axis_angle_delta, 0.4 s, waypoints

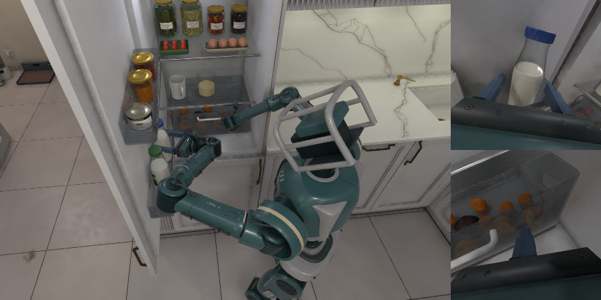R 620 -354 102, 38 -66 -65, -86 -50 0, 0. L 610 114 322, 94 29 -17, 30 -95 0, 81. Camera -93 624 1145, 43 -54 -72, -78 -62 0

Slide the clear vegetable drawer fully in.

right position: 0.3 -0.4 0.1; rotation: 0.84 -0.48 -0.24 0.4; gripper: 0.5
left position: -4.2 -1.3 0.3; rotation: 0.60 -0.73 -0.32 0.4
